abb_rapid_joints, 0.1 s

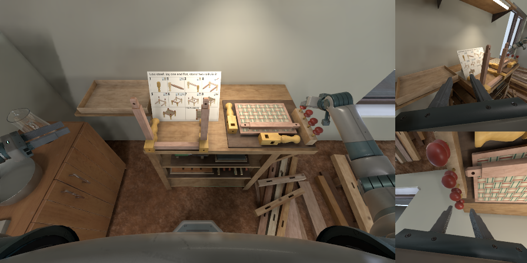R joints 27 44 -13 78 28 -58 21, 749 -610 175, 66 -24 -71, 30 95 -5, 54. L joints 21 91 -68 89 -149 -48 48, 517 558 274, 75 -61 -24, -59 -79 16, 54. Torso joints 919. Base. Head 0 54. Camera 127 1 794, 58 0 -81, 0 -100 0
T_ROB_R: MoveAbsJ [26.8,44.1,-13.4,78.4,28.3,-57.6,21.4], vmax, fine, tool0;
T_ROB_R: g_MoveTo 53.5;
T_ROB_L: MoveAbsJ [21.1,91.4,-67.7,88.8,-148.6,-48.4,47.7], vmax, fine, tool0;
T_ROB_L: g_MoveTo 53.5;
Set_torso [919.3];
Set_base [0.0,0.0,0.0];
Set_head [0.1,54.4];

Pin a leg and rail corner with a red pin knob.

T_ROB_R: MoveAbsJ [28.8,42.8,-12.7,72.6,29.6,-54.8,20.8], vmax, fine, tool0;
Set_base [0.1,0.0,0.0];
